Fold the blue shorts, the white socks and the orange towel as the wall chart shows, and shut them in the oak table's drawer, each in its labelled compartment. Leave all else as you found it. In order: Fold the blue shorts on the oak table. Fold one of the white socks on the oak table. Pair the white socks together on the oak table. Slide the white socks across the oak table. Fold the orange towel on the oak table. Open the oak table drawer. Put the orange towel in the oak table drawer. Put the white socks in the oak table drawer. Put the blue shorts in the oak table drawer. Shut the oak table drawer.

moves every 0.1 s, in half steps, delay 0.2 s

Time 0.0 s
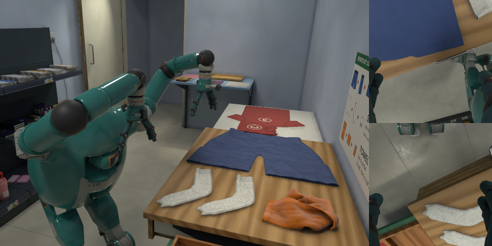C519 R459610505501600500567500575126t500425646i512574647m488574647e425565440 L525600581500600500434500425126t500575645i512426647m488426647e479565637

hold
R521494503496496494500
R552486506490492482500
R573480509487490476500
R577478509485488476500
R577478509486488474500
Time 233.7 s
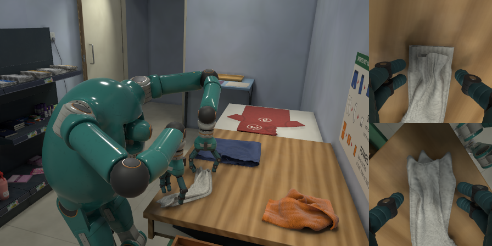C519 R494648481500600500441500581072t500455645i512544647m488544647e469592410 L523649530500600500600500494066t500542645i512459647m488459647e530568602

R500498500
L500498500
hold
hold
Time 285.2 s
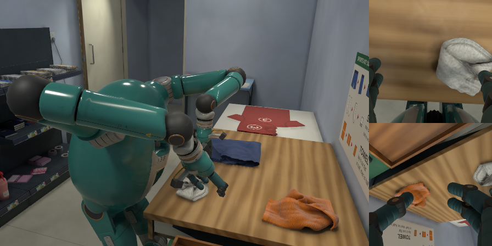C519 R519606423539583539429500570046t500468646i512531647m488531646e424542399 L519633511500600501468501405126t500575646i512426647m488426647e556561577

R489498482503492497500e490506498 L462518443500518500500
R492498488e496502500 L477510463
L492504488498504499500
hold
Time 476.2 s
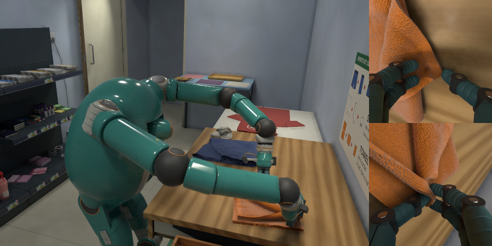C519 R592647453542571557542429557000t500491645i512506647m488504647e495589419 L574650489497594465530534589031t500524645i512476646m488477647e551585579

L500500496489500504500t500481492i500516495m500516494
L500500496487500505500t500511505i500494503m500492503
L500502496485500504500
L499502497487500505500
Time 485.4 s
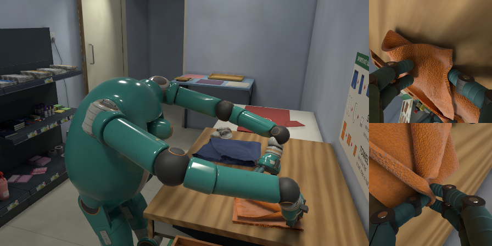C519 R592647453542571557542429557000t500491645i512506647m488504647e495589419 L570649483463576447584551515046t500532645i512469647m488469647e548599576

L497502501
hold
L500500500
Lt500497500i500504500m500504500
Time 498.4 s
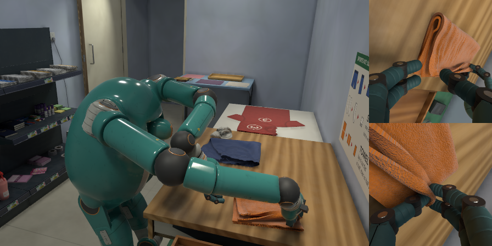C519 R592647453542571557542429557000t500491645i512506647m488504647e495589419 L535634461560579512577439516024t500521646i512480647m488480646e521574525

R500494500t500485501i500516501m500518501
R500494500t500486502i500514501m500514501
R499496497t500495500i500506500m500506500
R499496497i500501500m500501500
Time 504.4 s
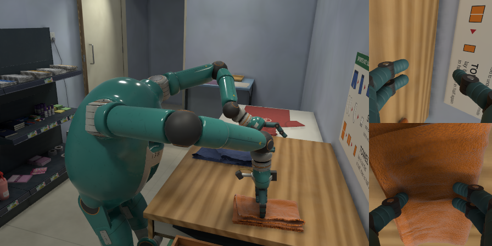C519 R568648465513599501519496598060t500461646i512538647m488537647e500566426 L600621540584550478549413487060t500539646i512463647m488462646e543561622

hold
hold
hold
Ri500501500m500501500
hold
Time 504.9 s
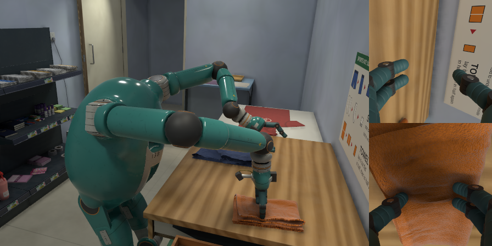C519 R568649464513599501519496598060t500461646i512538647m488538647e501567426 L600621540584550478549413488060t500539646i512463647m488462646e543561622

hold
L503498499
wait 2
Ri500501500
hold
R497504503
R490504507500502500500m500501500
R486502511500504500500i500502500
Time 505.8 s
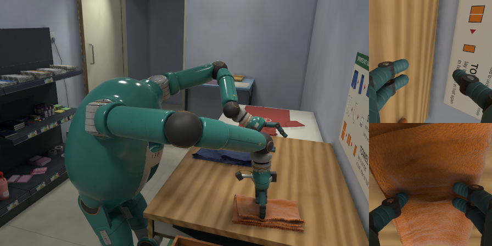C519 R568649464513599501519496598060t500461646i512538647m488538647e501567426 L600621540584550478549413488060t500539646i512463647m488462646e543561622

R483502512500504500500
R483504514500504500500
R485504513500504500500t500501499
R484502515500504500500i500501500
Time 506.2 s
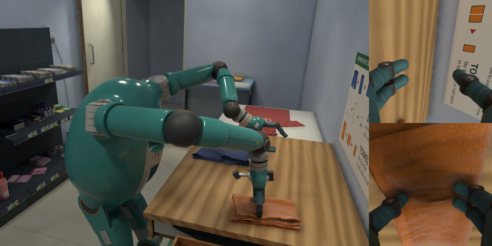C519 R566649466513599501521497598060t500461646i512538646m488538647e500566426 L600621540584550478549413488060t500539646i512463647m488462646e543561622

R484502515
R484502515502504501500e499490502
R485502513502504501500t500500501
R483502514500504500500
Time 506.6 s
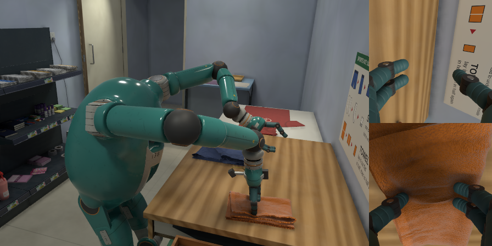C519 R563649469513599500523497597060t500461645i512538646m488538647e500565426 L600621540584550478549413488060t500539646i512463647m488462646e543561622

R483504514499504502500t500499501
R483502514499504502500
R484504515502504501500
R485504513502504501500
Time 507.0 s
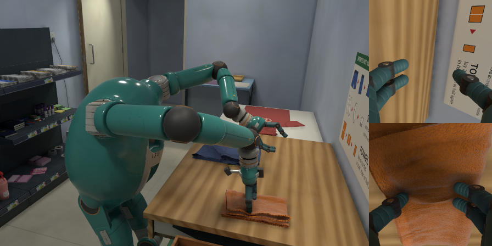C519 R560649472513599500526497596060t500461645i512539646m488538647e500563426 L600621540584550478549413488060t500539646i512463647m488462646e543561622

R485502513500504500500i500500501
R486502511
hold
hold
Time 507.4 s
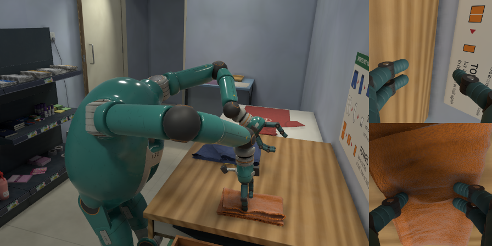C519 R557649474513599500529496596060t500461646i512538646m488538647e499563426 L600621540584550478549413488060t500539646i512463647m488462646e543561622

Ri500501500
Rm500499500
B497500500
B489500500
B476500500
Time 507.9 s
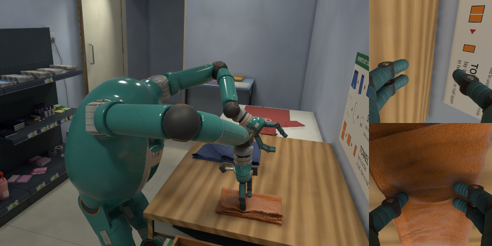C519 R556649475513599500529497596060t500461646i512538647m488538647e499562426 L600621540584550478549413488060t500539646i512463647m488462646e543561622

B464500500
B453501500
Ri500501499m500501500 B444501499
B439501499
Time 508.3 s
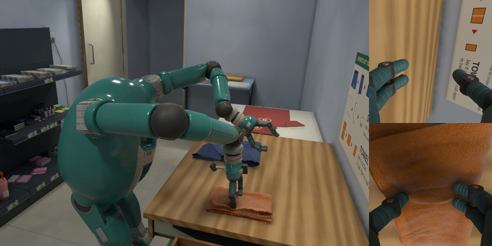C519 R545649478513599500529496596060t500461646i512538647m488538647e491562429 L590621543584550478549414487060t500539646i512463647m488462646e534561624

B436500500
L498500499 B435500500
B437500500
Ri500500501 B442501499
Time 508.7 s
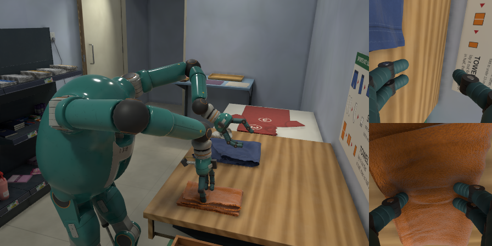C519 R520649486513599500529497596060t500461646i512538646m488538647e466562436 L564621551584550478549413487060t500539646i512463647m488462646e510561631

B449501500
Rm500499500 B458500500
B469500500
Rt500500499 B481500499
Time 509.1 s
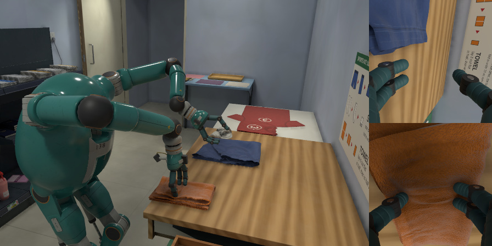C519 R498649492514599499529497595060t500461646i512538646m488538647e442562444 L543621557584550478548413487060t500539646i512463647m488462646e486561639

hold
hold
R505504498 B500500500
R503500499t500500501
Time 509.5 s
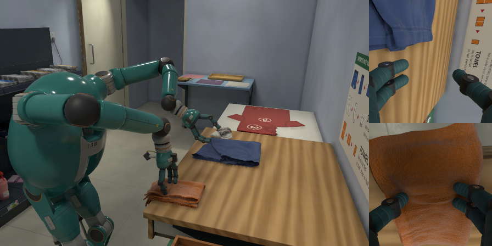C519 R489649495513599499530496595060t500461645i512538647m488538647e433562446 L534620560584550478548413487060t500539646i512463647m488462646e477561641

hold
Rt500499501m500501500
hold
Rm500501500
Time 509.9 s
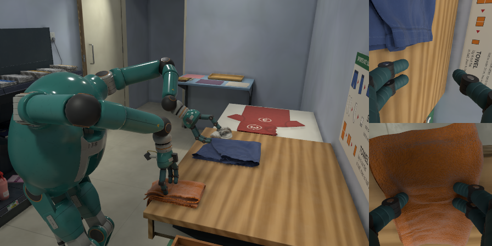C519 R489648495513599500530496595060t500461645i512538647m488538647e433562446 L534620560584550478548413487060t500539646i512463647m488462646e477561641

Rm500500501
Rm500500501
Rm500499500
Rm500500499
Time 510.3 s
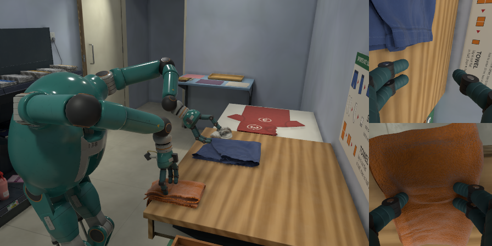C519 R489649495513599500530496595060t500461646i512538647m488538647e433562446 L534621560584550478548413487060t500539646i512463647m488462646e477561641

R500492500
R500482500
R500478500
R501478498
R501476498
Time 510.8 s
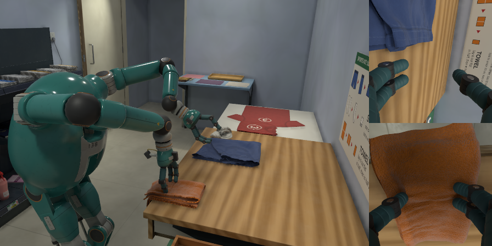C519 R489646495513599500530497595060t500461646i512538647m488538646e433562446 L534621560584550478548413487060t500539646i512463647m488462646e477561641

R503474499499500497500
R506470496495500487500
R512466492491500476500
R514462489489500471500
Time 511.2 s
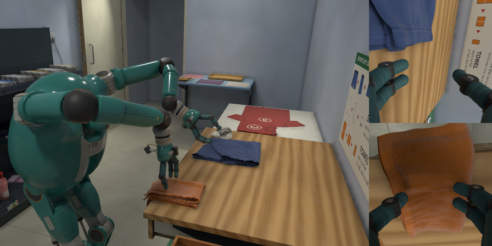C519 R490641494515599499530497595061t500460646i512538647m488538646e431559445 L534621560584550478548413487060t500539646i512463647m488462646e477561641

R516462490487500470500
R516464490487500470500e486470498
R516464490489500471500
R515464491489500471500
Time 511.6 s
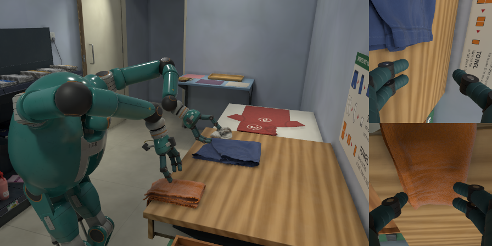C519 R493633492536593491529498596061t500460646i512538647m488538646e428554444 L534621560584550478548413487060t500539646i512463647m488462646e477561641

R513466491488500473500
R510478493492500483500
hold
hold
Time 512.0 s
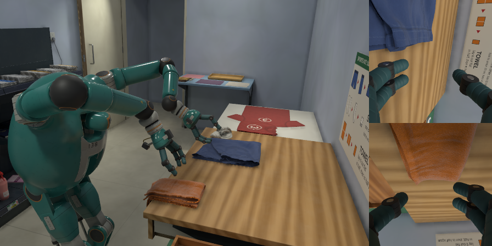C519 R497625490554583484529500596061t500460646i512538647m488538646e425549443 L534621560584550478548413487060t500539646i512463647m488462646e477561641

hold
B497500500
B490500500
R497500501 B479500500
B467500500
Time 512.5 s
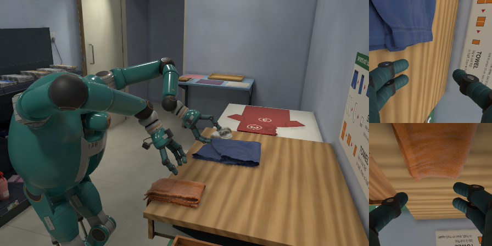C519 R497625490554582484529500596061t500460646i512538647m488538646e425549443 L534621560584550478549414487060t500539646i512463647m488462646e476561641

B456500500
B447500500
B440500500
B436500500
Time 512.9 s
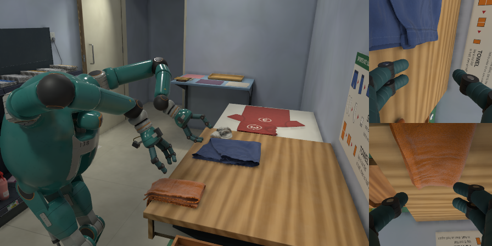C519 R488625493554582484529500596061t500460646i512538647m488538646e413549447 L524621562584550478549414487060t500539646i512463647m488462646e464561645

B434500500
B433500500
B435500500
B439501500
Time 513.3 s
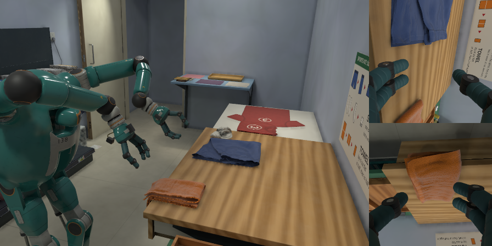C519 R462625500554582484529500596061t500460646i512538647m488538646e387549454 L499621570584550478548413487060t500539646i512463647m488462646e438561653

B445501500
B452500500
B461500500
B471500500
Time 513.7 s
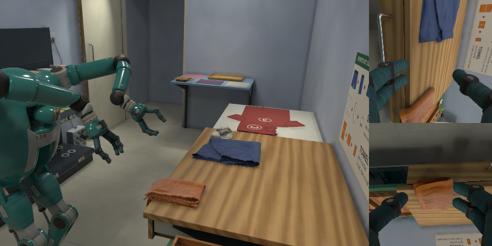C519 R433624510555582484529500596061t500460646i512538647m488538646e361549462 L470620579584550478548413487060t500539646i512463647m488462646e413561661

R503502499500500500500 B483500500
B494500500
hold
hold
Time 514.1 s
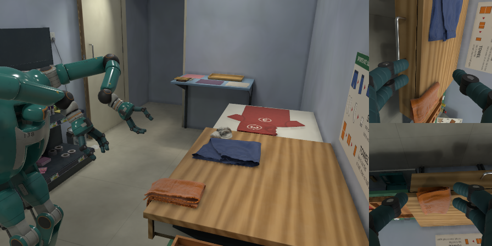C519 R420624514555582484529500596061t500460646i512538647m488538646e348549466 L457620583584550478548413487060t500539646i512463647m488462646e400561665

hold
hold
hold
hold
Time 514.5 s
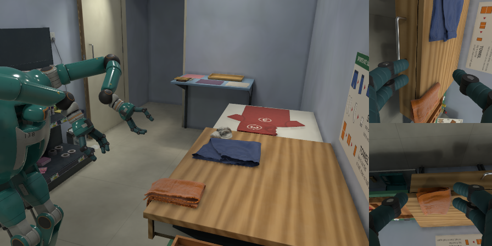C519 R421625513554582484529500596061t500460646i512538647m488538646e349549466 L458621583584550478549414487060t500539646i512463647m488462646e400561665

L503506499t500499500i500501500m500501500
L507528499499500497500t500491500i500505500m500509500
L512556499498502495500t500489500m500511500
L514570498499504493500t500495500i500506500m500505500
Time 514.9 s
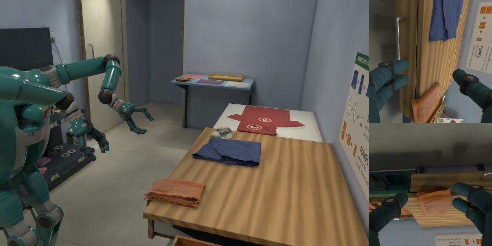C519 R420625513555582484529500596061t500460646i512538647m488538646e348549466 L458621583584550478548413487059t500539646i512463647m488462646e400561664

L516570498499502493500t500496500i500506500m500504500
L514570498499502493500t500499500i500502500m500501500
L513570499497502492500t500493499i500504499m500504500
L513572499497502492500t500499500m500502500
